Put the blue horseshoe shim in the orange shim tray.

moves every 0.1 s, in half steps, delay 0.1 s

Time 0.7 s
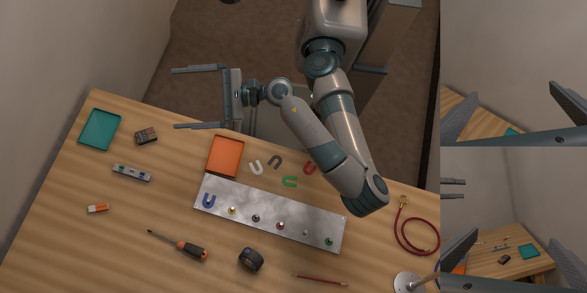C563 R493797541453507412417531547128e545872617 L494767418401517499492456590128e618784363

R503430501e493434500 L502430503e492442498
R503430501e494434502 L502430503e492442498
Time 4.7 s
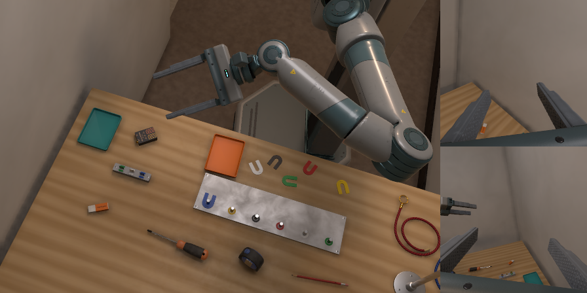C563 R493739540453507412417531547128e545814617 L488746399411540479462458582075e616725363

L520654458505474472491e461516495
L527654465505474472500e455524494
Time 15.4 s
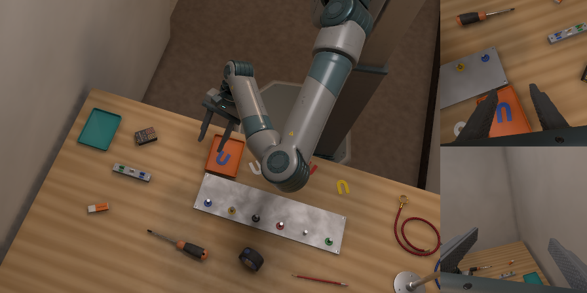C563 R493739541453507412417531547128e545814617 L523846425475587458414500551058e566773374

hold
hold
hold
L501498502
done
